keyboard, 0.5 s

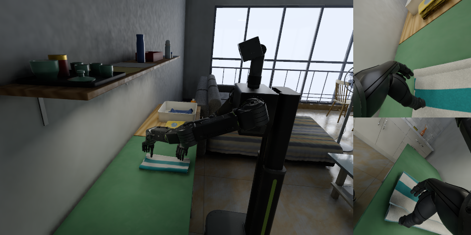R 63 679 1101, -4 100 -8, -41 -9 -91, 61, tips 13 2 104, 18 75 106, 4 76 105, -11 76 102, -23 77 91. L -159 660 1105, -5 100 -7, 41 -5 -91, 61, tips 13 -3 105, 18 -75 105, 4 -76 106, -11 -76 102, -23 -74 92. Base. Camera 1500, 1 35 94, 100 -2 0

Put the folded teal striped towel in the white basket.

R> d2 r18 w4 k2 j1 L> d6 r6 w16 k2 e3 l2 x1
